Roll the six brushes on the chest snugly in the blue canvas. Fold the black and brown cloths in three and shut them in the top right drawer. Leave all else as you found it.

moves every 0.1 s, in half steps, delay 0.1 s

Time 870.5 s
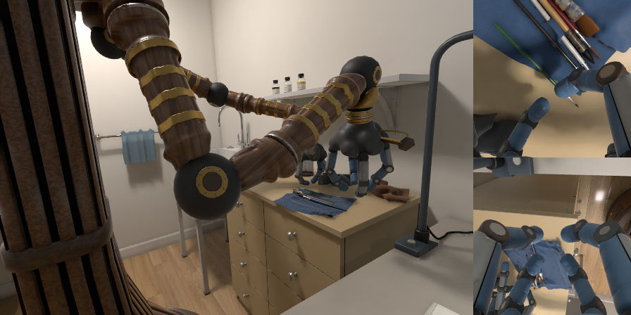C510 R578552404511597523404505528040t500470679i530500679m500530678r470500679e486527344 L573579493500600500417500444016t500518663i642500661m500482662r355500658e479477527

L497500503i505500496
Li505500496
Li502500498
hold
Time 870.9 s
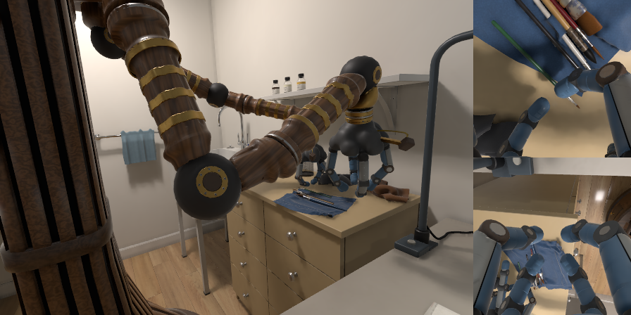C510 R578552404511597523404505528040t500470679i530500679m500530678r470500679e486527344 L573579493500600500417500445016t500518663i646500658m500482662r355500658e479477527

L496502499i501500499
L496506499500502500500
L494510500500504500500
L493512502500504500500
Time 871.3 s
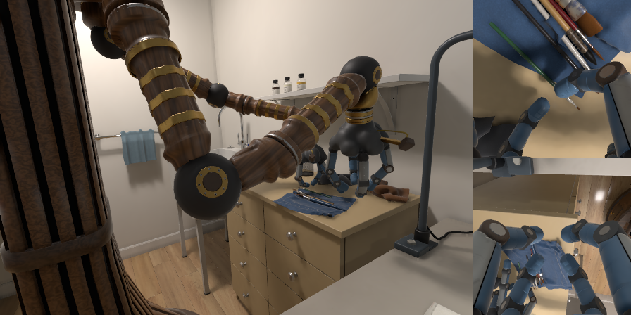C510 R578552404511597523404505528040t500470679i530500679m500530678r470500679e486527344 L573581493500600500416500446016t500518663i645500659m500482662r355500658e479478527

L495514503501504498500
L496514501501504498500
L496514501500504500500
L498512501
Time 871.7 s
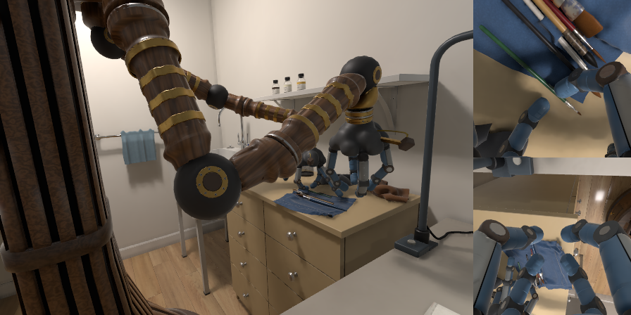C510 R578552404511597523404505528040t500470679i530500679m500530678r470500679e486527344 L572584493500600500414500449016t500518663i645500659m500482662r355500658e479479526

L498510499
L496506499
L496502501
hold
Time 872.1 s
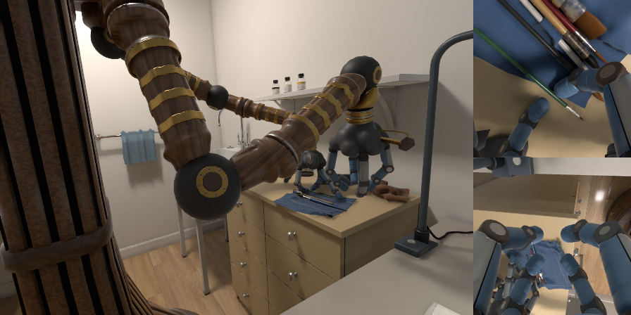C510 R578552404511597523404505528040t500470679i530500679m500530678r470500679e486527344 L572586493500600500414500449016t500518663i645500659m500482662r355500658e479480524

hold
Lt500499500i501500499m500501500
Lt500495500m500504500
hold
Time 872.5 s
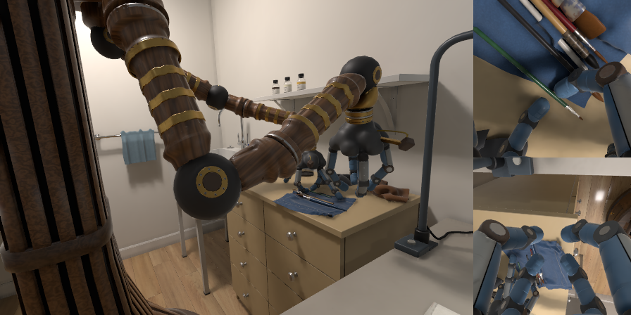C510 R578552404511597523404505528040t500470679i530500679m500530678r470500679e486527344 L572586493500600500414500449014t500516662i644500659m500483663r355500658e479480524

Lt500496500i502500498m500505500
Lt500496500m500505500
Lt500496500m500505500
Lt500496501m500505500
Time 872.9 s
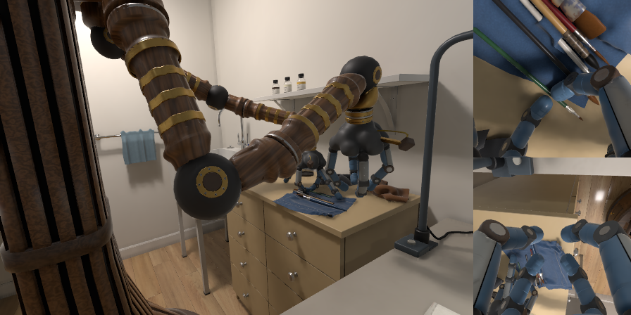C510 R578552404511597523404505528040t500470679i530500679m500530678r470500679e486527344 L572586493500600500414500449002t500510662i643500660m500489663r355500658e479480524

Lt500496501m500505500
Lt500499499i502500498m500503498r501500501
Lt500496497i498500502m500507495r507500506
Li495500504m500508495
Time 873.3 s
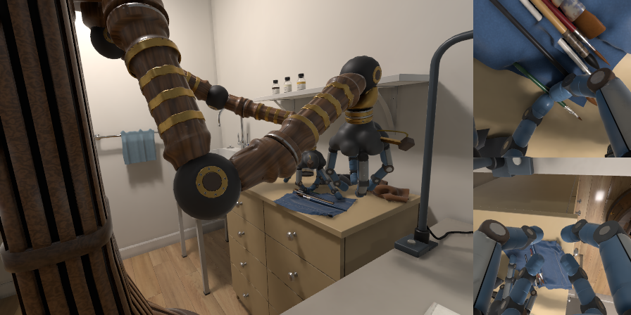C510 R578552404511597523404505528040t500470679i530500679m500530678r470500679e486527344 L572585493500600500414500449000t500509663i642500662m500490663r358500661e479480525

L498496499i493500505r508500506
L496488499i494500505r508500506
L496482501i496500503r508500506
L498480501i499500501r508500505
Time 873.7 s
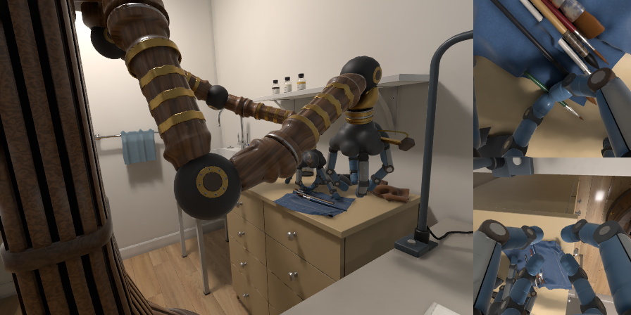C510 R578552404511597523404505528040t500470679i530500679m500530678r470500679e486527344 L572583493500600500414500449000t500509664i632500669m500491664r367500668e478479526

L498478499r508500505e508486502
L498478501r507500504e505486504
L498484501r507500504e504492499
hold
